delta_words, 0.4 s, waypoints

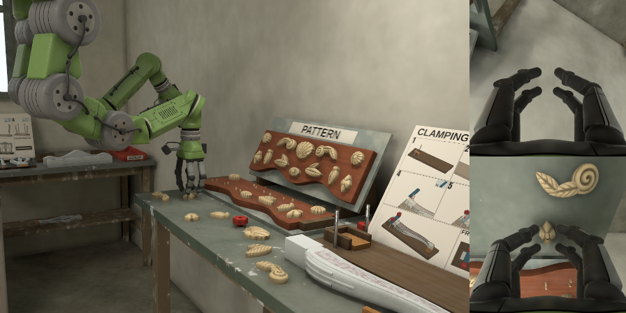R -130 337 1359, 0 100 0, -53 0 85, 25, tips 18 -21 147, 18 20 147, -18 20 146, -18 -20 147. L -183 166 1706, 45 80 40, -78 13 61, 19, tips 19 17 147, 18 -18 147, -18 -18 147, -18 17 147. Base. Camera 371, 0 17 99, 100 -2 0

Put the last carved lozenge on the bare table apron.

R down 20 close 1t500500500i500500500m500500500r500500500 L right 0 tipaway 0 open 1t500501500i500500500m500500500r500500500 B500500500
